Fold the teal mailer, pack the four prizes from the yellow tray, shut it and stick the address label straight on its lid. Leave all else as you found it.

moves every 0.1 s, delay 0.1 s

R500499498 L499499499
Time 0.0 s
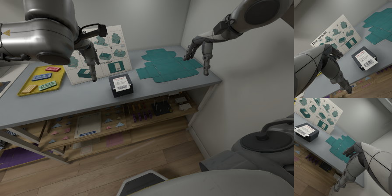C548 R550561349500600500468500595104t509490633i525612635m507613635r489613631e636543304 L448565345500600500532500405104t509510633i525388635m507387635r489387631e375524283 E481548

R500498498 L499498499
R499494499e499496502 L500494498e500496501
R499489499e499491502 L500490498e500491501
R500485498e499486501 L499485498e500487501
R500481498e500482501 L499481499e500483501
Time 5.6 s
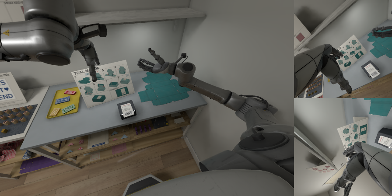C548 R499575393424440526453578540104t509490633i525612635m506613635r489613631e614600314 L448565345500600500532500405104t509510633i525388635m507387635r489387631e375523283 E481548

R509557537450531529500e470527503
R506560523450529526500e470522505
R500568508449527522500e469519506
R497573496449526517500e468516508
R500568490450526514500e468510511
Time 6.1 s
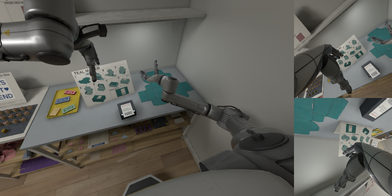C548 R506610414484477596425566503104t509490633i525612635m506613635r489613631e600615314 L448565345500600500532500405104t509510633i525388635m507387635r489387631e375523283 E481548

R506556491452528512500e469503515
R513539495454530511500
R516523496457530510500
R515510494460529509500
R511501489463526508500
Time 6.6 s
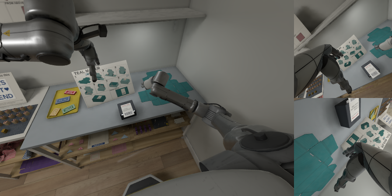C548 R512640411528557577411545499104t509490633i525612635m506613635r489613631e585616321 L448565345500600500532500405104t509510633i525388635m507387635r489387631e375523283 E481548

R506494484466522507500e479484522
R502490481470518505500e482484519
R499487481474515503500e483486516
R498485483478511503500
R498486485483508502500
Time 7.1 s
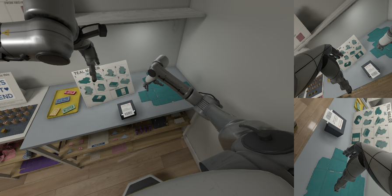C548 R515640400539590520408537509104t509490633i525612635m506613635r489613631e576609330 L448564345500600500532500405104t509510633i525388635m507387635r489387631e375523283 E481548

R498487488487506501500
R498491491490504501500
R499494495
hold
hold
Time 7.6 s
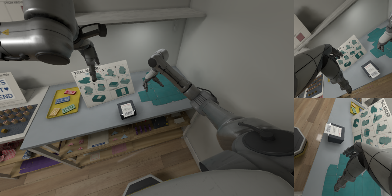C548 R514635394537593496408537510104t509490633i525612635m506613635r489613631e572606334 L448564345500600500532500405104t509510633i525388635m507387635r489387631e375523283 E481548

hold
hold
hold
R500498498
R500498497
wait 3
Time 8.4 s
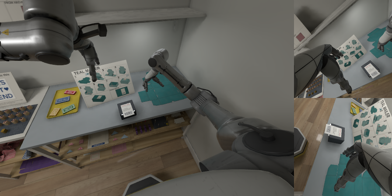C548 R514635394537593496408537510104t509490633i525612635m506613635r489613631e572606333 L448564345500600500532500405104t509510633i525388635m507387635r489387631e375523283 E481548

B504499495
B512495485
B522491472
R502502503499500500500 B532487460
B539484451
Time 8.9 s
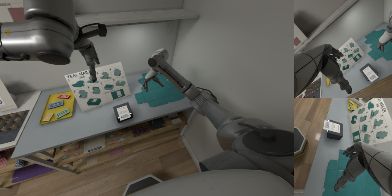C548 R515634395537593496408538510104t509490633i525612635m506613635r489613631e572606336 L448564346500600500532500405104t509510633i525388635m507387635r489387631e376524285 E481548

B543482446
B543482445
B541483447
B537485453
B530488462
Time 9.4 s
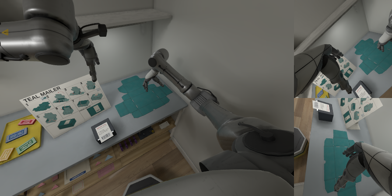C548 R515635393537593496408537510104t509490633i525612635m506613635r489613631e572606333 L448564345500600500532500405104t509510633i525388635m507387635r489387631e375523282 E481548

B519492474
B509496488
hold
hold
hold
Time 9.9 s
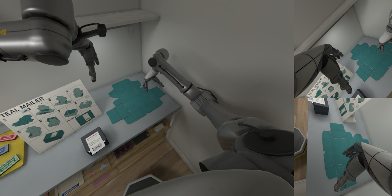C548 R514634393537593496408537510104t509490633i525612635m506613635r489613631e572606334 L448564344500600500532500405104t509510633i525388635m507387635r489387631e375523283 E481548

hold
hold
hold
hold
hold
